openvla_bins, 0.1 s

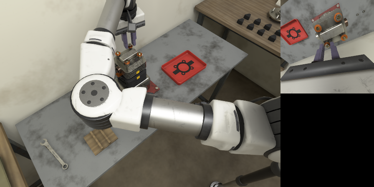R -40 -190 703, 4 54 84, -89 40 -22, 21. Base. Camera 1458, -4 -55 -84

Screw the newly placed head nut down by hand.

128 128 128 126 107 94 49 128 128 128
